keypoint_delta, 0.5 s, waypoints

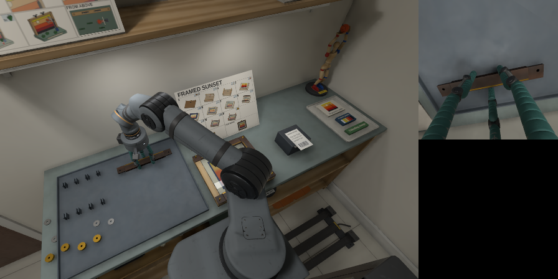R -306 804 532, 0 100 0, -56 0 -83, 59. Base. Head -26 50. Camera 825, 0 77 64, 100 0 0

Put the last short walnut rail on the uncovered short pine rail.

R501500500487500483511500517 B500500500 E500500
